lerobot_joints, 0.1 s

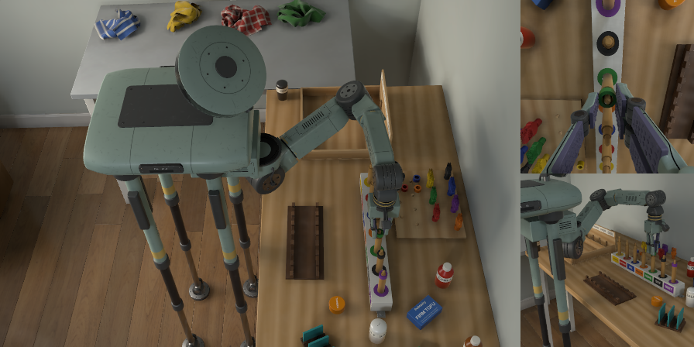R joints -34 112 72 115 63 97 4, 578 -194 168, 0 0 -100, -100 0 0, 21. Torso joints 616. Base. Camera 363 -1213 1680, -8 63 -77, 100 3 -7
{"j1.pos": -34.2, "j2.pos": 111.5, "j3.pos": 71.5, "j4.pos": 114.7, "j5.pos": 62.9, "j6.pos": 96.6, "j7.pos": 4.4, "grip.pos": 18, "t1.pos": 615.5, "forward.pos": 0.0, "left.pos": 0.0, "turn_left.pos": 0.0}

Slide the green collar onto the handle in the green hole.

{"j1.pos": -34.3, "j2.pos": 111.2, "j3.pos": 72.0, "j4.pos": 115.1, "j5.pos": 63.4, "j6.pos": 96.1, "j7.pos": 4.3, "grip.pos": 10, "t1.pos": 615.5, "forward.pos": -0.2, "left.pos": 0.2, "turn_left.pos": 0.0}
